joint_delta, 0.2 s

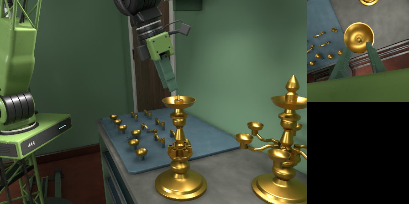R joints 19 25 103 20 42 -62, 811 -204 1046, 27 14 -95, 50 -87 1, 42. Torso joints 538. Base. Camera 937 -797 1170, -27 93 -25, 96 27 -5

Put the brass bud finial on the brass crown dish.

R487497481481556431500 B500500500
